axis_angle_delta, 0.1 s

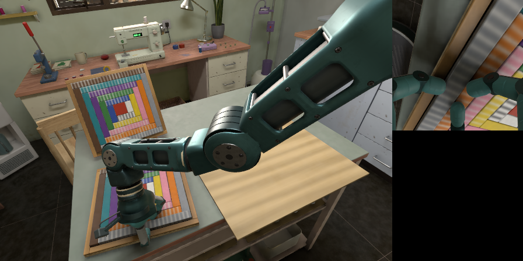R 429 261 26, 13 -9 -99, 89 -43 15, 28, tips 0 -25 136, 18 10 135, -18 10 136. Base. Camera 73 330 583, 64 -48 -60, -64 -76 -7

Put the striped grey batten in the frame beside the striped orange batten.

position: 0.1 0.3 0.0; rotation: 0.44 -0.90 0.00 1.3; gripper: 1.2; thumb: 0.0 0.4 -0.2; index: -0.1 -0.1 -0.1; middle: 0.2 -0.2 -0.2
base: 0.0 0.0 0.0
